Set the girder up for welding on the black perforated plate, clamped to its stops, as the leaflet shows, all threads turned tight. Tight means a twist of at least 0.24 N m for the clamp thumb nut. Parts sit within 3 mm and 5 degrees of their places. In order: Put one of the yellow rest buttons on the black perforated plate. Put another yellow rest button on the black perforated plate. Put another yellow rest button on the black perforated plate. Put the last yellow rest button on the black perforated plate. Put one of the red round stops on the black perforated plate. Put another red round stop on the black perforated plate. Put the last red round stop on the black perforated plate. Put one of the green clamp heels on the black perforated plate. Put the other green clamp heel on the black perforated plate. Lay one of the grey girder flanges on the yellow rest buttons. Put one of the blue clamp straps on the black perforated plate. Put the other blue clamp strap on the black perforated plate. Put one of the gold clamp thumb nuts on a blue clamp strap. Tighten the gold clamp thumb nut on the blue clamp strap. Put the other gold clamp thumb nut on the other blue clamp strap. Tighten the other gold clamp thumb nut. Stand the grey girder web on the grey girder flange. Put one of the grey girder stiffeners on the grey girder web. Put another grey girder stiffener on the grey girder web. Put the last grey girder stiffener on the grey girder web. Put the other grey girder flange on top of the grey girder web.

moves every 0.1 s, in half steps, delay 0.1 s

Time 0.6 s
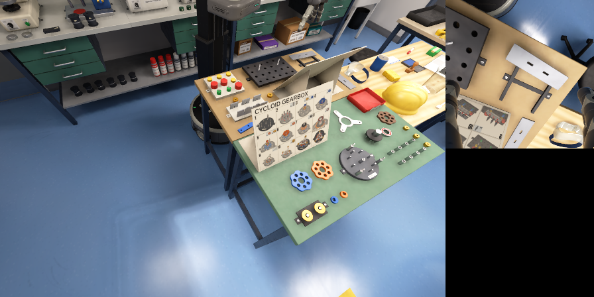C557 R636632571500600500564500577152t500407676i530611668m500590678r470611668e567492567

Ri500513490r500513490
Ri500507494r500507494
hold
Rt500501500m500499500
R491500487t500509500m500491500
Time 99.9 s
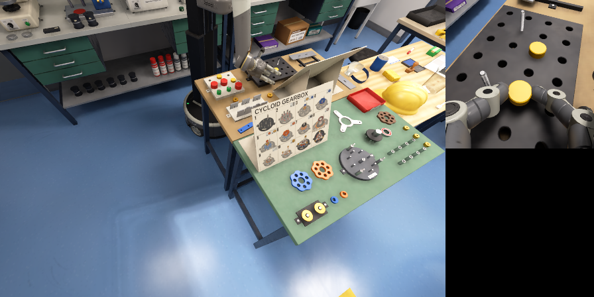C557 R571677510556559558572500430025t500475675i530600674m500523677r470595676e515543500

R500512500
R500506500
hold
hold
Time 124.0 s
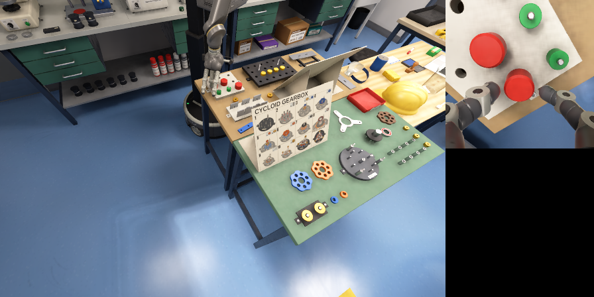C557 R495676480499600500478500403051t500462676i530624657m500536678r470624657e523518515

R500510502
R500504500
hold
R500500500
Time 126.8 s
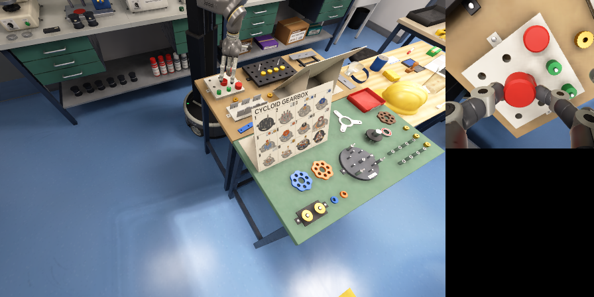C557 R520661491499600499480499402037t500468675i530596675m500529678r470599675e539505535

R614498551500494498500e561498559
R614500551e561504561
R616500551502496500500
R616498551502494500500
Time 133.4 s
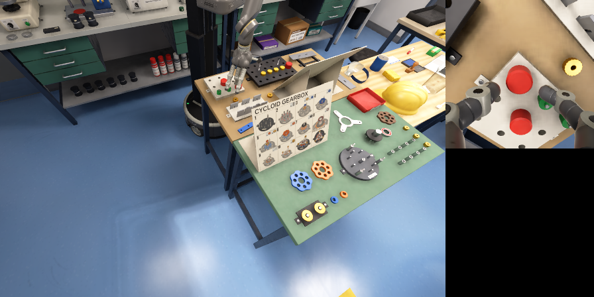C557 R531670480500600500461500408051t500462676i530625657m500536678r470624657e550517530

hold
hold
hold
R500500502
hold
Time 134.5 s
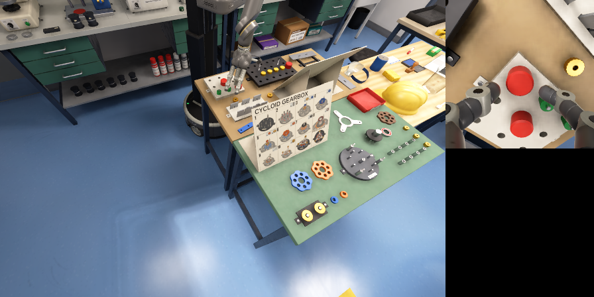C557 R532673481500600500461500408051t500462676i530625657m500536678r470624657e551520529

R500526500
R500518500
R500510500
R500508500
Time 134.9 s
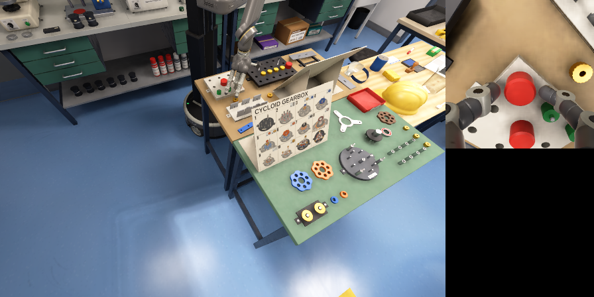C557 R532678481500600500461500408051t500462676i530625657m500536678r470624657e551523526

hold
hold
hold
Rt500504500m500495500
Rt500505500m500494500
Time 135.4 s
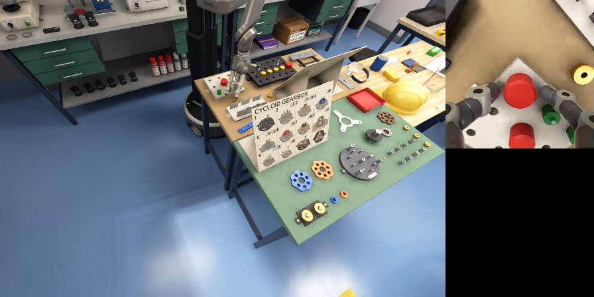C557 R532679481500600500461500408049t500462676i530625657m500535678r470624657e550523525

Rt500505500m500494500
Rt500505500m500494500
Rt500505500m500499500
Rt500501500m500498499
Rt500504499i500498502m500491498r500498502
Rt500508497i500494505m500484495r500493506
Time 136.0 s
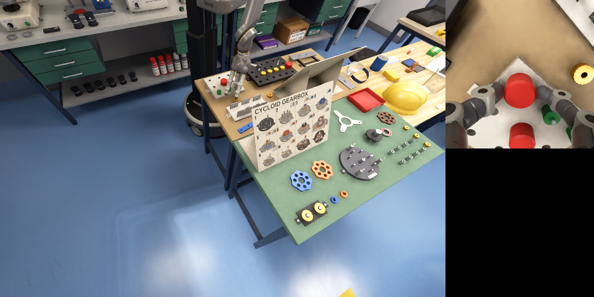C557 R532678481500600500461500408039t500468676i530625657m500531678r470624657e550523525

R500498500t500512496i500493506m500480493r500493506
R500492500i500492506m500481494r500492506
R500484500i500492506r500492506
R500474500i500492506r500492506
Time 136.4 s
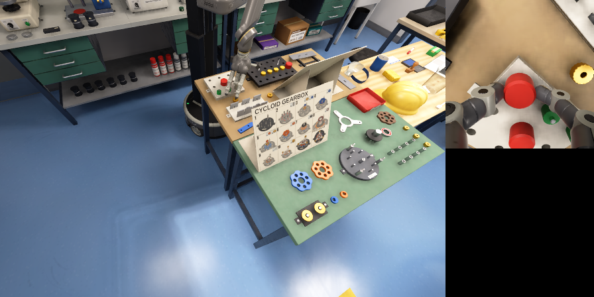C557 R532677481500600500461500408037t500469676i530615665m500529678r470615665e550522526

R505466503i500492505r500492505
R524458509502510500500i500492505r500492505
R549460521502522500500i500492505r500492505
R580472533500534500500i500492505r500492505
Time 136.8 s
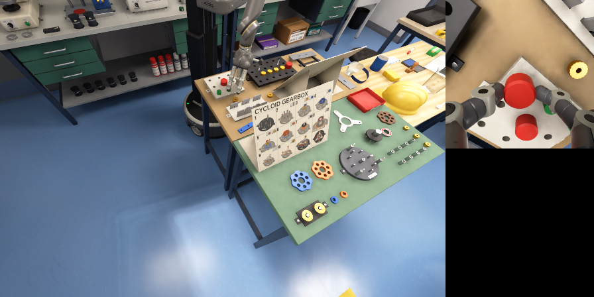C557 R537669483500600500453501412037t500469676i530605671m500529678r470605671e554517534

R600486543500542500500
R609494548500546500500
R609498548500546502500
R607500544500546502500
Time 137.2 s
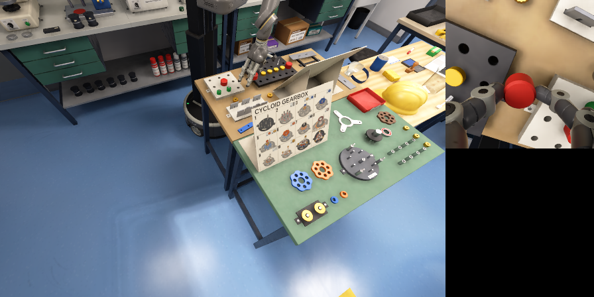C557 R560668493500600500426500432037t500469676i530600675m500529678r470599675e569519551

R600504541500542500500
R576510532500532498500
R547512521500522500500
R522506508
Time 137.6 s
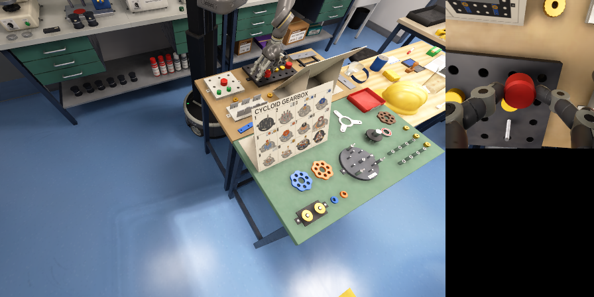C557 R577670500499600500411500453037t500469676i530600675m500529678r470599675e579525563

R506500501500502498500
hold
hold
hold
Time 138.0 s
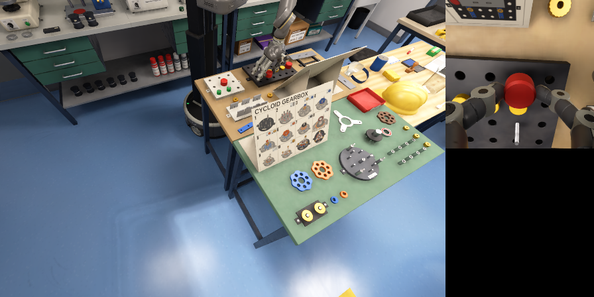C557 R578670500500600500411500454037t500469676i530600675m500529678r470599675e579525563

hold
R500502500
R500506500
R500512500
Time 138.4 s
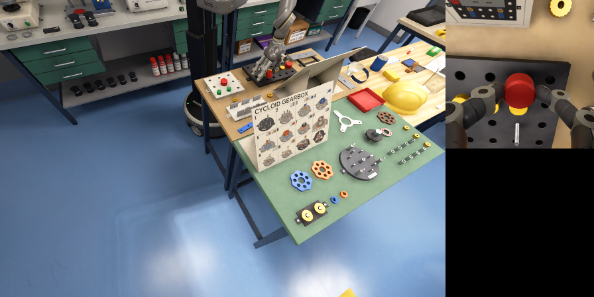C557 R578671500500600500411500454037t500469676i530600675m500529678r470599675e579525563

R500516500
R500518500e510518498
R500518500e510518498
R500514500e505512495
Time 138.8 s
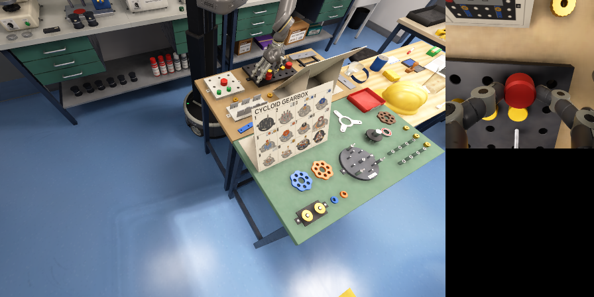C557 R578675500500600500411500454037t500469675i530600675m500529678r470599675e581529562

R500506500e501504496
R500502500e502502498
Re500500498
hold
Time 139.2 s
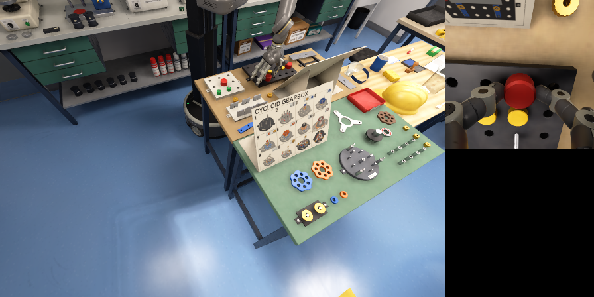C557 R578676500500600500411500454037t500469675i530600675m500529678r470599675e582529561

hold
R500502502t500509498m500486496
Rt500503499m500495499
R500500502t500499500m500501500
Rt500498500m500502500
Rt500496500m500503500
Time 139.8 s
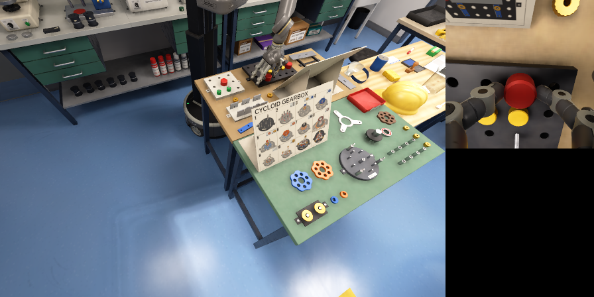C557 R578676500500600500411500454041t500468676i530600675m500532678r470599675e582529561

Rt500495500m500503500
Ri500512493m500504500r500512492
Rt500497500i500518488r500515491
Ri500518488r500516489
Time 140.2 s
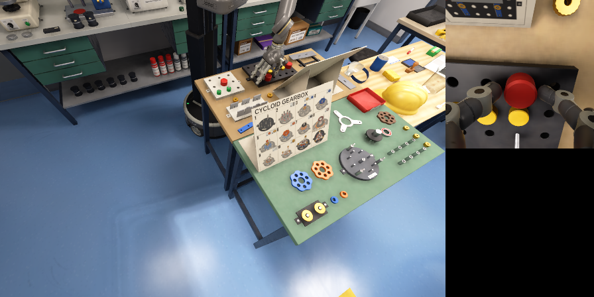C557 R578676500500600500411500454049t500463676i530610669m500536678r470609669e582529561

Rr500514489
Ri500508493r500510492
R500498498i500505495r500507494
R500496498t500499500i500504496r500504497
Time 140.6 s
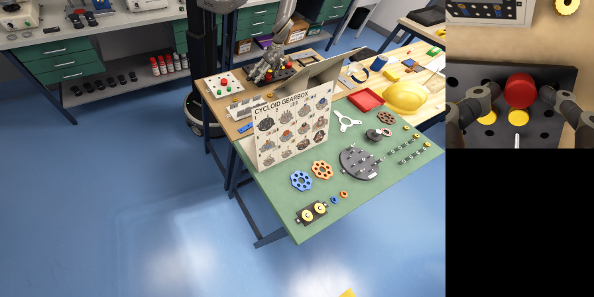C557 R578676500500600500411500454050t500462676i530622659m500536678r470623659e582529561

R500490500
R500482502
R500474500
R494468499
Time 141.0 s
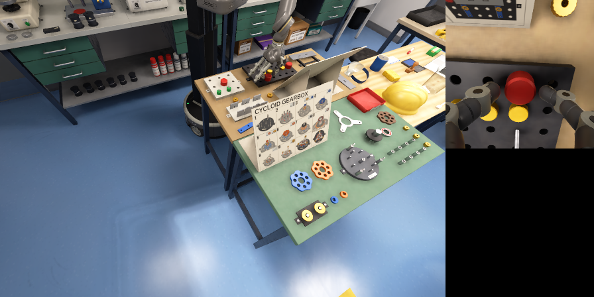C557 R578672500500600500411500454051t500462676i530624657m500536678r470625657e580527563

R469466496
R439468490
R405476482
R384486478
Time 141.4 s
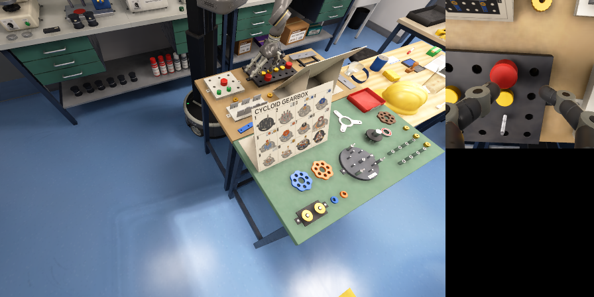C557 R565666498500600500411500454051t500462676i530624657m500536678r470625657e574520559

R375492476
R373496478
R371500478i500501500
R373504478
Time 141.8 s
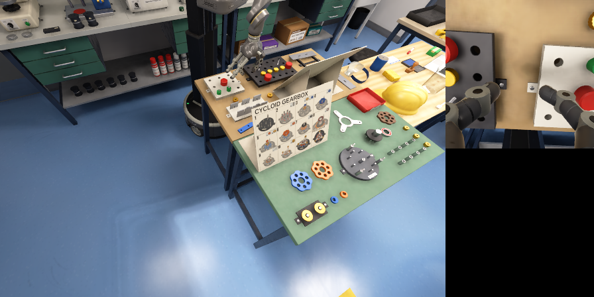C557 R537665493501600500411501454051t500462676i530625657m500536678r470625657e561515544

R375506478500502502500
R384512480
R411518485
R443522489
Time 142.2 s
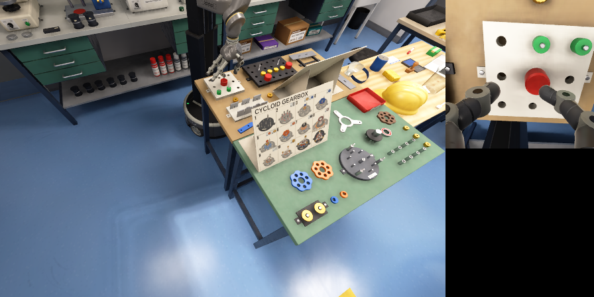C557 R513668489501600501411501455051t500462676i530625657m500536678r470625657e549516530

R475514495
hold
hold
R500510500
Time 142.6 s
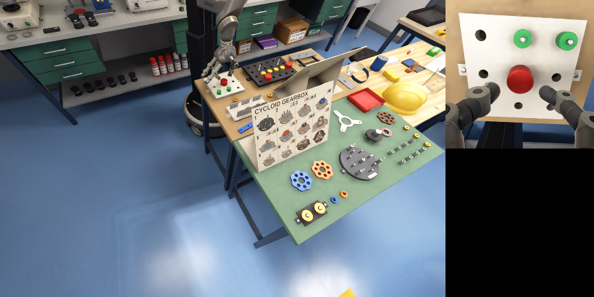C557 R510669488500600500411500455051t500462676i530625657m500536678r470625657e547517527

R498522498
R500528498498500500500
R500530500
R500526502e505522485
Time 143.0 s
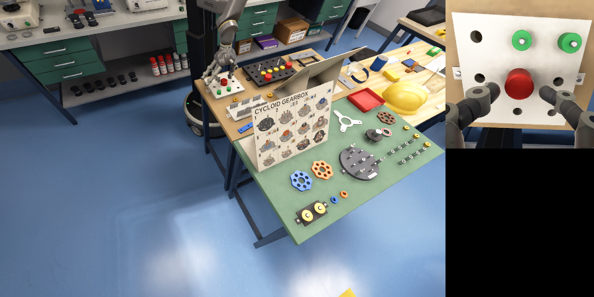C557 R510675488500600500411500455051t500462676i530625657m500536678r470625657e546521524

R500520500e506518491
R500512500e501510494
R500506500e497504496
Re498500498
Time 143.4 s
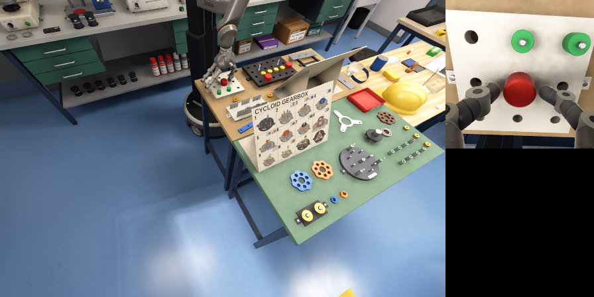C557 R509678488500600499411500455051t500462676i530625657m500536678r470625657e547524522

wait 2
R500500500
Rt500504500m500495500
hold
Rt500504500m500495500
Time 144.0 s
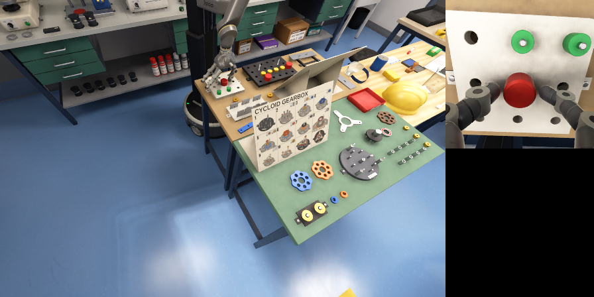C557 R510679488500600499411499455050t500462676i530625657m500535678r470625657e547524522

Rt500504500m500495500
Rt500504500m500495500
Rt500504501m500499500
Rt500502500m500495499
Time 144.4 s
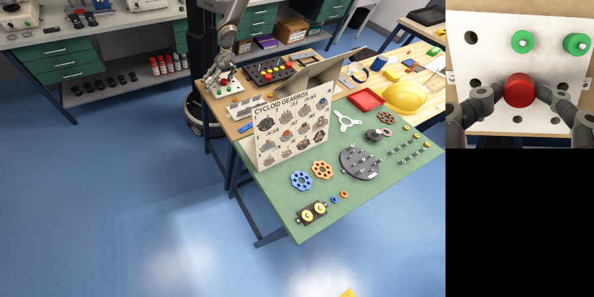C557 R510678488500600499411499455040t500467676i530625657m500531679r470625657e547524522

Rt500506498i500497503m500488496r500497503
Rt500510497i500493506m500481494r500493506
Rt500510497i500492506m500481494r500491508
R500498500t500511497i500492506m500481494r500492506
R500492500i500492506r500492506
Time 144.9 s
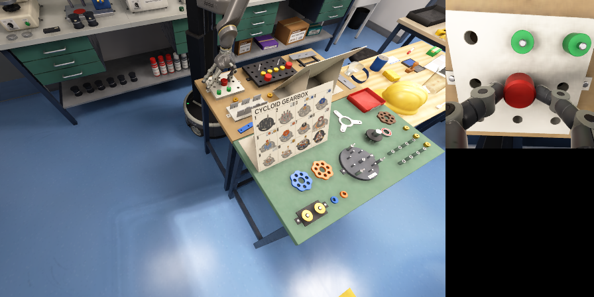C557 R510679488500600499411500455038t500468676i530616664m500529678r470616665e547524522

R500484500i500492505r500493505
R500474500i500492505
R504462501500496500500i500492505
R524446508500482500500i500492505r500501499
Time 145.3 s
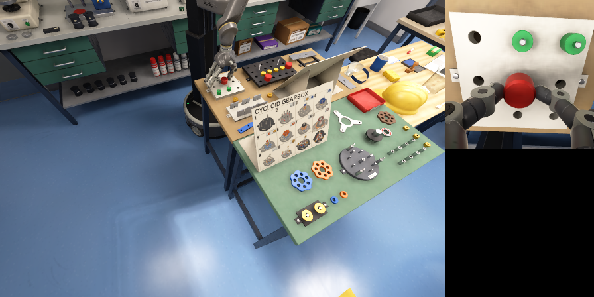C557 R510673488500600499411499454038t500468676i530606670m500529678r470606671e547520525

R550438517500462500500i500492505
R582448525500436502500
R608464532502416502500
R619478534502406502500
